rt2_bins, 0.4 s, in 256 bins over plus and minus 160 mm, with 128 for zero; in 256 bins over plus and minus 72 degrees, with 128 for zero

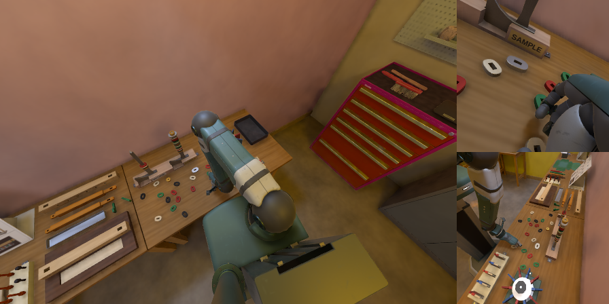R 388 128 25, 0 23 -97, 100 0 0, 27, tips 16 18 106, 16 76 108, 6 43 74. Base. Camera 5 150 978, 50 -18 -84, -33 -94 0

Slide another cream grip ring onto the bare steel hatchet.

0 123 120 125 127 128 127 183 128 128 128 128 128 128 128 128 128 128 128 128
